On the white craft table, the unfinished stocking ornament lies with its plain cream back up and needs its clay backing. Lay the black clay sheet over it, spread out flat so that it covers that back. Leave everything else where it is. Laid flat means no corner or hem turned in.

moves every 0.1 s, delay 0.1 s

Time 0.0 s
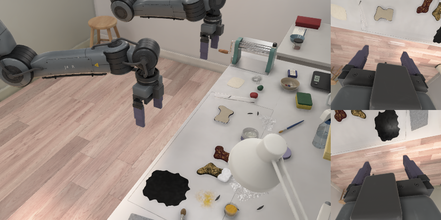C538 R487653438500600500450500413094e397607438 L544646528500600500450500413094e462605550

hold
B503503500
B512511500
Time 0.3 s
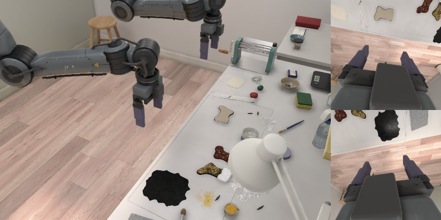C538 R487653438500600500450500413094e397607438 L544646528500600500450500413094e462605550

B524522500
B533531500
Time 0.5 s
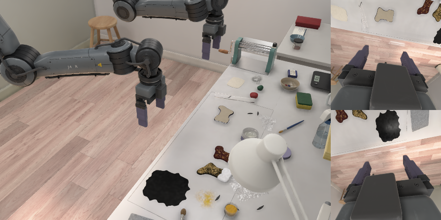C538 R491653439500600500450500413094e399607439 L548646529500600500450500413094e465605551

B539536499
B539537499
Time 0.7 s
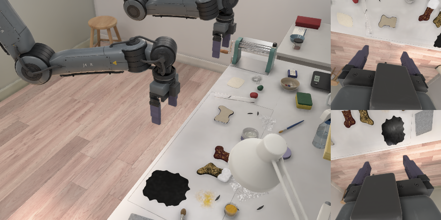C538 R502653441500600500450500413094e409607441 L559646531500600500450500413094e474605553

B536533500
B528526500
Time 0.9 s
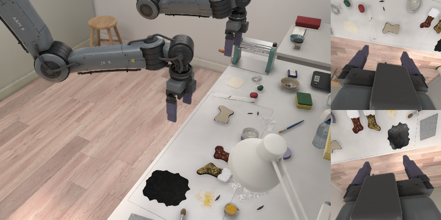C538 R514653444500600500450500413094e421607444 L571646534500600500450500413094e486605556

B518517500
hold
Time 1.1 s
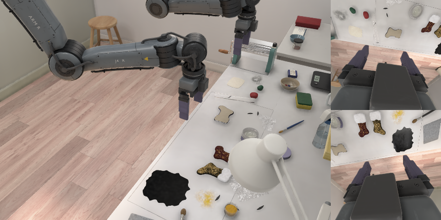C538 R522653446500600500450500413094e430607446 L579646536500600500450500413094e495605558

hold
hold
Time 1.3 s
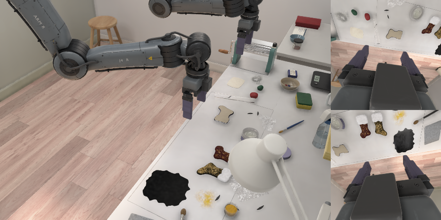C538 R523653446500600500450500413094e433607447 L580646536500600500450500413094e498605558

hold
hold
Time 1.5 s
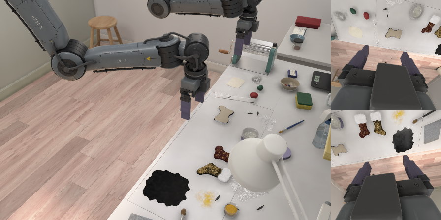C538 R522653446500600500450500413094e432607446 L579646536500600500450500413094e497605558

hold
R490510492500505500486
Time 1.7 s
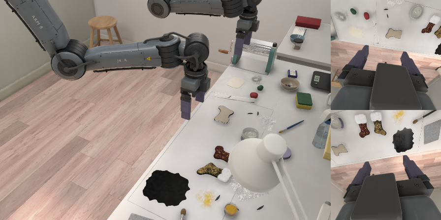C538 R522653446500600500450500413094e432607446 L579646536500600500450500413094e497605558

R480521484500511500471
R473530479500513500500
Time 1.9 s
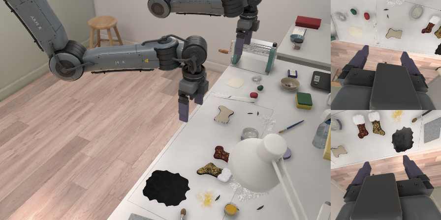C538 R519656444500600500445500416094e430607446 L580646536500600500450500413094e497605558

R472534478500512500460
R470537478500512500461
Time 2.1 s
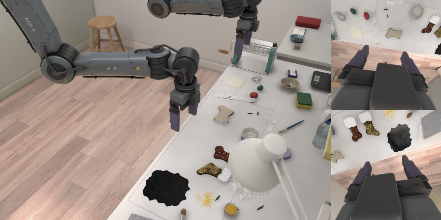C538 R513663439500600500437500422082e424609446 L579646536500600500450500413094e497605558

R471537478500512500461
R472539478500513500500
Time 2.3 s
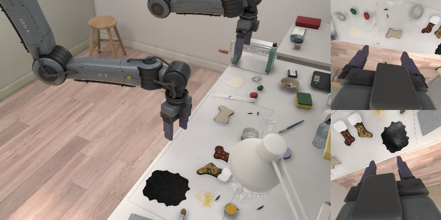C538 R506671434500600500430500428053e418611446 L579646536500600500450500413094e497605558

R474539479499513500475
R474540481499512500500
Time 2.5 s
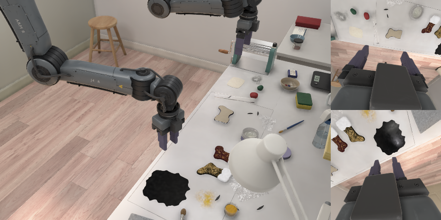C538 R500680429500600501423500436029e414612447 L579646536500600500450500413094e497605558

R475542481500512500500
R478543483500512500500
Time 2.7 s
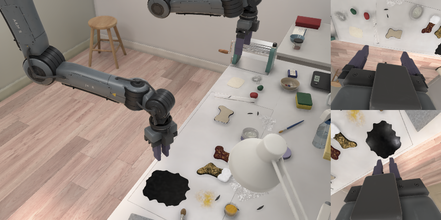C538 R495689425500600500418500443021e411612448 L579646536500600500450500413094e497605558

R480543484500512500500
R483541487500513500500
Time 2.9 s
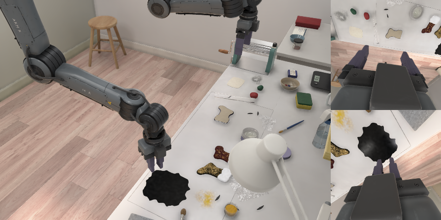C538 R490699421500600500413500451021e411612450 L579646536500600500450500413094e497605558

R488536490499512500500
R494526494499508500500
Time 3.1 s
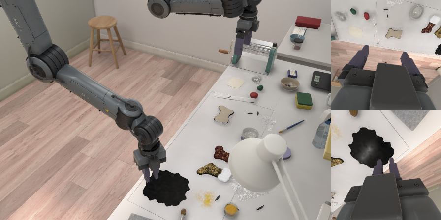C538 R486708419500600501408500460021e412612451 L579646536500600500450500413094e497605558

R498515497500505499500
R499507500
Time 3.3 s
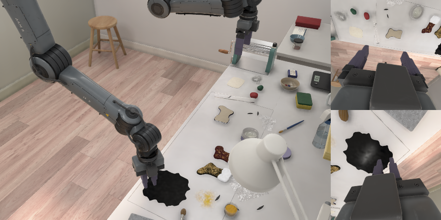C538 R485713418500600500406500465021e415611450 L579646536500600500450500413094e497605558

hold
hold
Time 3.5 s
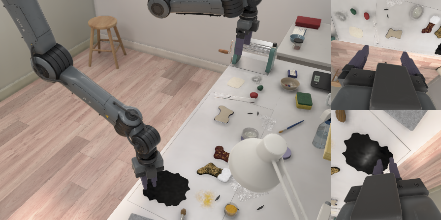C538 R485714418500600500406500466021e416611450 L579646536500600500450500413094e497605558

hold
R499511499
R497521499500501500500
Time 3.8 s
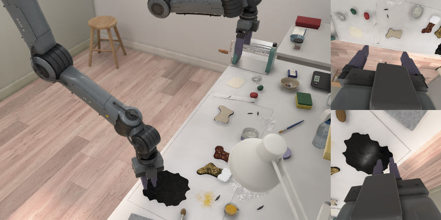C538 R485714418500600500406501466021e416611450 L579646536500600500450500413094e497605558

R498520500
R499516501
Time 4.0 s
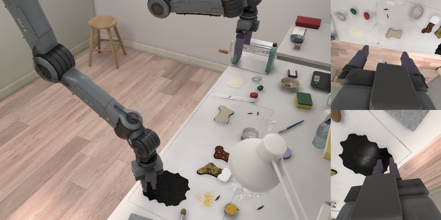C538 R484719417500600500406500467021e419611449 L579646536500600500450500413094e497605558

R500512500
R500509500
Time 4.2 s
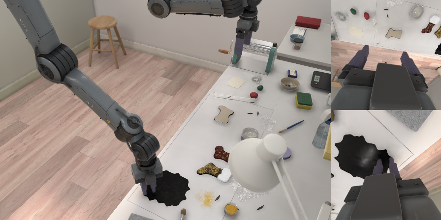C538 R484723418500600500406500467021e421610447 L579646536500600500450500413094e497605558

R500505500
hold
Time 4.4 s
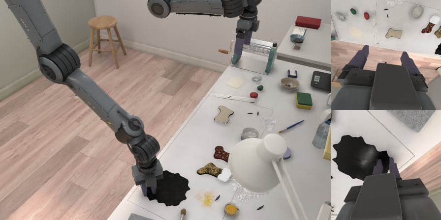C538 R484724417500600500406500467021e423610447 L579646536500600500450500413094e497605558

hold
R499504501500500500492
R499503501500500500490
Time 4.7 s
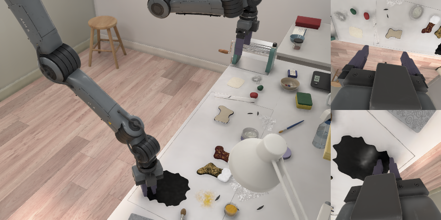C538 R484724417500600500406500467021e423610447 L579646536500600500450500413094e497605558

R499502501500500500490
R499502501500500500491
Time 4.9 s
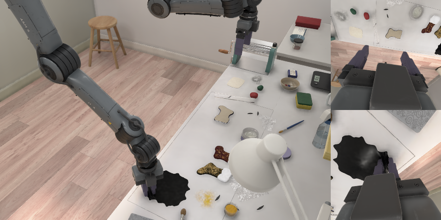C538 R485724417500600500406500467012e423610447 L579646536500600500450500413094e497605558

R498502500500500500494
R498503500
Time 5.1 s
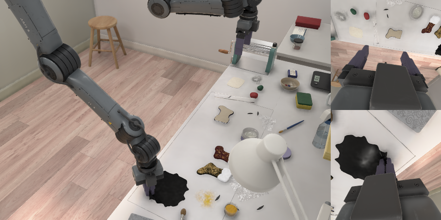C538 R485724417501600500406501467003e423610447 L579646536500600500450500413094e497605558

hold
hold
R498494501
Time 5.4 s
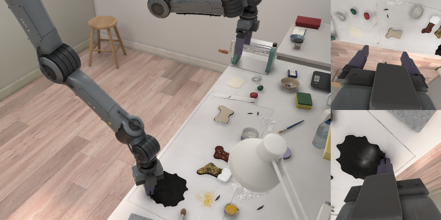C538 R485724417501600500406501467003e423610447 L580646536500600500450500413094e497605558

R498484501
R500471500500502500500
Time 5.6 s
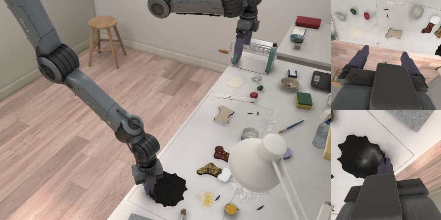C538 R484722418500600500406501467003e421610447 L579646536500600500450500413094e497605558

R501461499500505500500
R501456500500508500500
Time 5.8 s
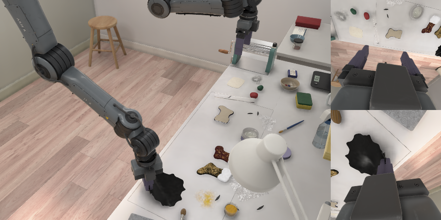C538 R484715417501600500405501469003e417611450 L579646536500600500450500413094e497605558

R502456500500511500500
R503457499500515500500
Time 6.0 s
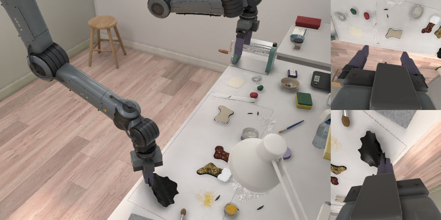C538 R484705417501600500403501476003e412612453 L579646536500600500450500413094e497605558

R505458499500517501500
R508459499500518501500
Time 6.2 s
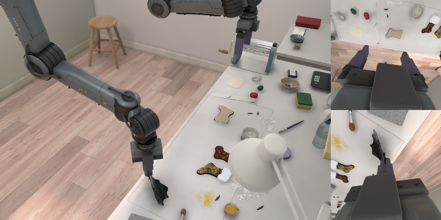C538 R485695417501600500401501488003e409612455 L579646536500600500450500413094e497605558

R511460497500518500500
R516462496500518500500
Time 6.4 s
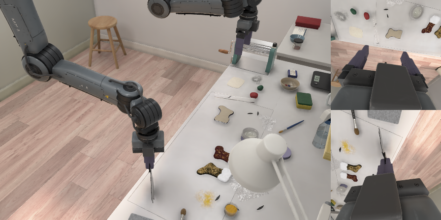C538 R487686417501600500400501501003e408612453 L579646536500600500450500413094e497605558

R521466495500517501500
R528473493500517501500
